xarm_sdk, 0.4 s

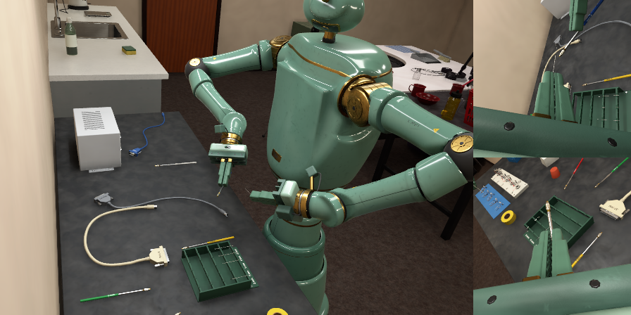R 371 96 200, 42 76 -50, 82 -55 -16, 3. L 343 249 250, 57 -77 -30, -52 -5 -85, 0. Camera 760 968 816, -38 -79 -49, -92 37 11
right.set_servo_cartesian([371.5, 96.3, 200.0, -162.0, -58.5, 40.6])
right.set_gripper_position(23)
left.set_servo_cartesian([343.1, 249.1, 249.8, -109.1, -25.3, -135.1])
left.set_gripper_position(0)

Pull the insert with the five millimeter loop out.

right.set_servo_cartesian([408.0, 89.4, 155.5, -168.2, -55.9, 27.7])
right.set_gripper_position(0)
left.set_servo_cartesian([344.6, 252.6, 225.9, -109.9, -36.5, -121.0])
